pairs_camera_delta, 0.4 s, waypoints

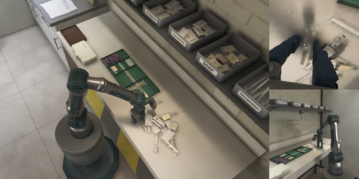R 44 198 1591, 7 55 83, 89 -42 20, 42. Base. Camera 1422, 0 -58 -81

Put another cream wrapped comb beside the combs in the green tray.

position x=-58 y=+39 z=-25 rotation rx=+0.7 ry=-6.2 rz=-11.0 grip=-8
